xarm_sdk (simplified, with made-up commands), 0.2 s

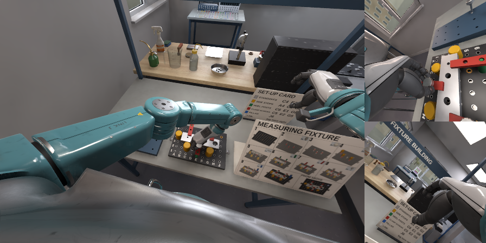R 502 -269 384, 56 0 -83, 83 0 56, 65, tips 15 6 125, 24 87 125, 7 87 126. L 382 5 97, -1 0 -100, 65 -76 0, 22, tips 16 -27 124, 24 -64 125, 6 -65 125. Base. Head 14 53. Camera 98 18 660, 58 15 -80, 25 -97 0
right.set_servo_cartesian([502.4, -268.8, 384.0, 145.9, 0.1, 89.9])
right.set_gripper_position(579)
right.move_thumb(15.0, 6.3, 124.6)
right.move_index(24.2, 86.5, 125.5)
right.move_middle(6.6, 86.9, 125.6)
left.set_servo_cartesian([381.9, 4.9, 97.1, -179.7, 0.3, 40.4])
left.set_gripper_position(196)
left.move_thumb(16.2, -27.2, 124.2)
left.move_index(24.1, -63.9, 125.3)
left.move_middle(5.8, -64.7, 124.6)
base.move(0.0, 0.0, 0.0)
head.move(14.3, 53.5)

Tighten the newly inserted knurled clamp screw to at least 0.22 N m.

right.set_servo_cartesian([501.5, -268.9, 384.4, 145.8, 0.1, 89.9])
right.set_gripper_position(584)
right.move_thumb(15.1, 6.4, 124.6)
right.move_index(24.2, 86.3, 125.5)
right.move_middle(6.6, 87.1, 125.6)
left.set_servo_cartesian([381.0, 4.9, 97.6, -180.0, -0.2, 48.0])
left.set_gripper_position(180)
left.move_middle(5.8, -64.8, 124.6)
